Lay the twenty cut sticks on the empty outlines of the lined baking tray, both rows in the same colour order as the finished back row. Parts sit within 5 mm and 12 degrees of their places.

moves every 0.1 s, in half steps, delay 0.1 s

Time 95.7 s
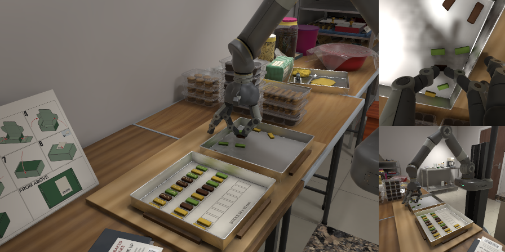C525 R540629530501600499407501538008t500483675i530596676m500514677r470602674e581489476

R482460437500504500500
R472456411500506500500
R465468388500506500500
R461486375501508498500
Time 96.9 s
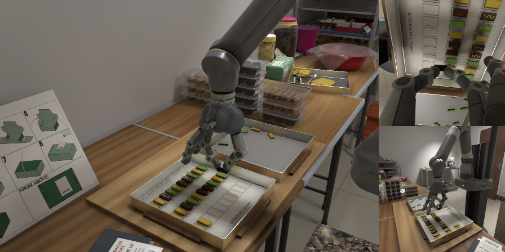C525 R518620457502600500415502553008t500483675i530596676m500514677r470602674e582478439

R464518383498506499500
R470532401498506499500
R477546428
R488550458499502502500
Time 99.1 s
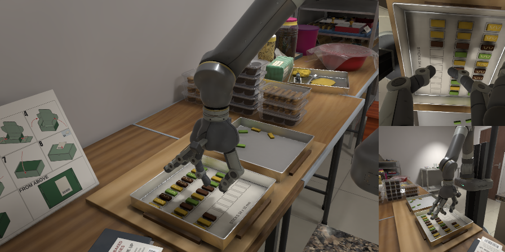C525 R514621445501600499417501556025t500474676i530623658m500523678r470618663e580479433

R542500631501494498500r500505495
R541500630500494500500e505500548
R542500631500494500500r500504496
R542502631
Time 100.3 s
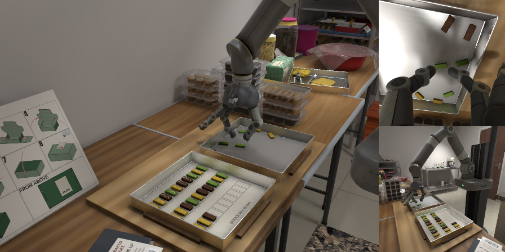C525 R539627521501600499412501548026t500474676i530623659m500523678r470625656e581486470

R500500500
hold
R500504500t500504500i500502498m500496500
R501518498500498500500t500505500m500495500
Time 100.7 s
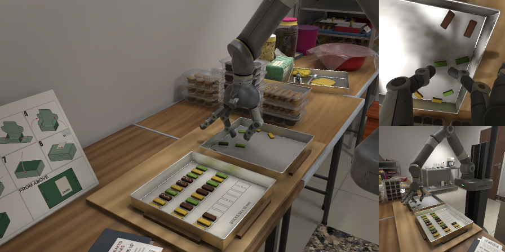C525 R539628522501600500412501548026t500474676i530623659m500523678r470625656e581486470

R501532498m500495500
R500530500500498500500t500505500m500495500
R500520500t500504500m500495500
Rt500501500m500498500r500499501
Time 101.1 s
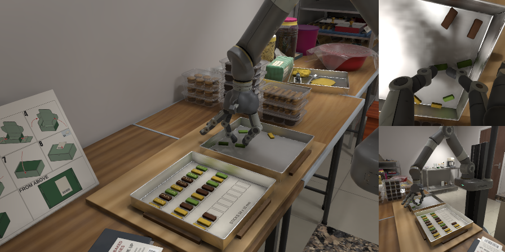C525 R539633522501600500411501546016t500479676i530622660m500518678r470625656e579489472

R501504498t500503499i500501499m500494498r500496503
Rt500505498i500496504m500491496r500493506
Ri500492506m500492497r500493506
Ri500491507r500492506
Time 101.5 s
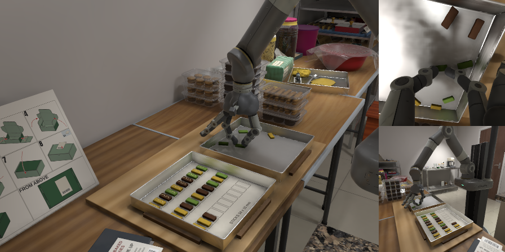C525 R539634522501600500411501546012t500481675i530620661m500516678r470622660e579489472

Ri500492506r500492506
Ri500492505r500492506
Ri500493504r500492505
R498498499i500495503r500492505
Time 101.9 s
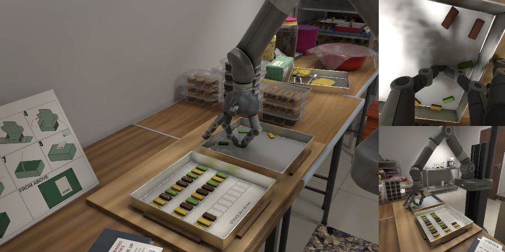C525 R539634521501600500411501546010t500482675i530610669m500515677r470613667e579489472

R498490499i500493504r500492505
R500478500i500493504r500492505
R500472500
R500480500i500496502
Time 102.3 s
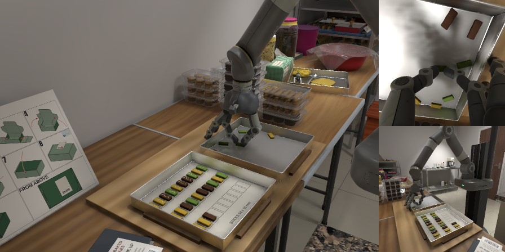C525 R539632521501600500411501546009t500482675i530602673m500514677r470603673e580488472

Ri500497501
hold
Ri500498501
R501498498i500497501
R498488486
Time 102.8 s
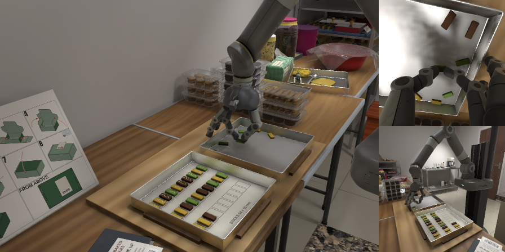C525 R539629521501600500411501546008t500482675i530597675m500513677r470599675e581487471

R490474467500502500500
R480460436
R473454409498504499500
R465468388
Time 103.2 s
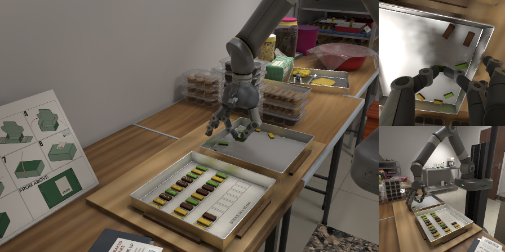C525 R537624514500600500412500547008t500482675i530594676m500513677r470599675e583483465

R461486375501504498500
R459498370501506498500
R460500368498508499500
R461500371498506499500e491496441
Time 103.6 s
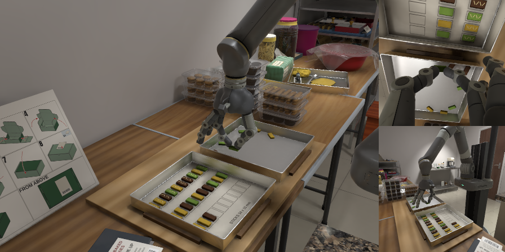C525 R528620488501600500414501550008t500482675i530594676m500513677r470599675e584478451

R461500371498506499500e491500441
R460502368498506499500e490502445
R460504373497506501500
R464518383497504501500
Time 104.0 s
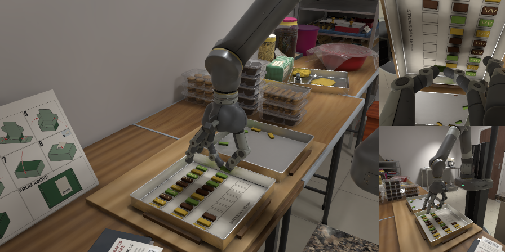C525 R520620459502600500416502555008t500482675i530594676m500513677r470599675e582478438

R470532399
R479544429500502500500
R488550458
R493540482
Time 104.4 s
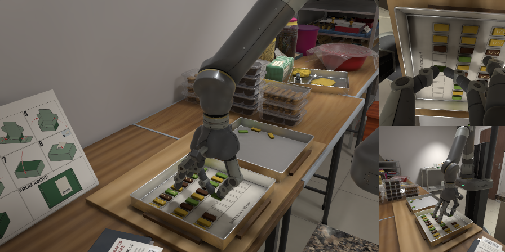C525 R513626437502600500418502557008t500482675i530594676m500513677r470599675e576482429

R497526497
R501516503
R502510501
R500506500
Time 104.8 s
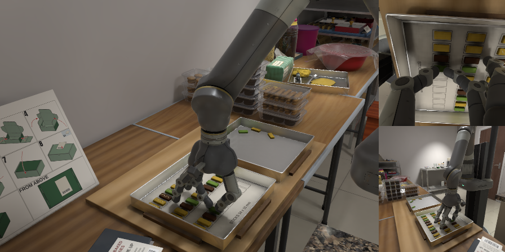C525 R512633435502600499418502557008t500482675i530594676m500513677r470599675e571486428

hold
hold
Ri500501500
Rt500501500i500508496m500499499r500506496
R500496500t500496500i500519489m500505500r500514491
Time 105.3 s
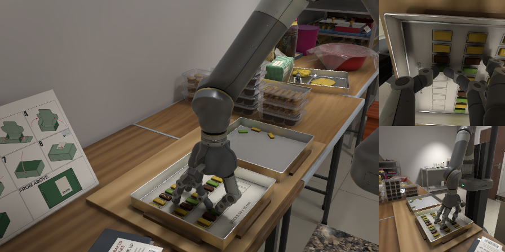C525 R512634435502600499418502557008t500482675i530595676m500513677r470599675e571486428

R503484503t500492501i500522487m500510501r500522484
R511460516500502500500i500520487r500519486
R523440532499504497500i500514490r500513490
R543442561500504496500i500508493
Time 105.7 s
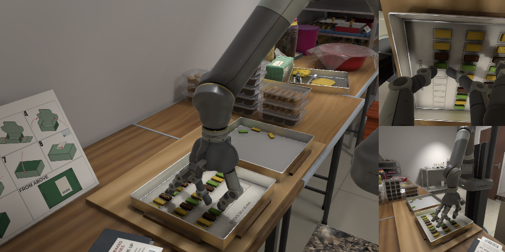C525 R513630436501600499418502558021t500477675i530617664m500521678r470618662e574483429

R562456587499506493500
R573474602498510490500i500503497
R576492610498510490500i500504496
R577500611499512488500
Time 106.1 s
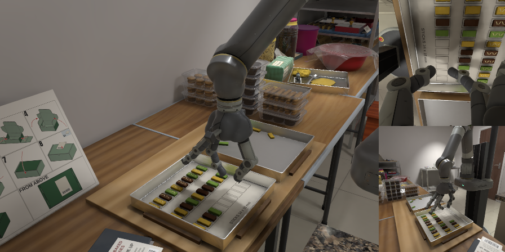C525 R526620453506600498422506562025t500475676i530621660m500523678r470624657e584476436

R577502611499512487500
R577502611499512488500i500503497
R579502612497512488500
R577500611497512488500e493510541
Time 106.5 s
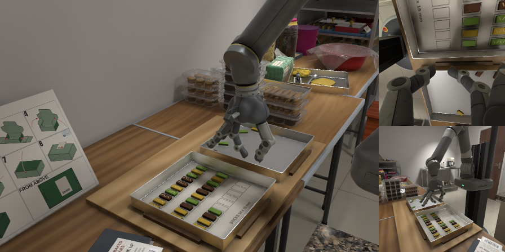C525 R543620477513599495428513568025t500475676i530622660m500523678r470624657e587476446

R577500613499514488500
R577500613499514488500i500503497
R579502612497512488500
R577502611498512490500
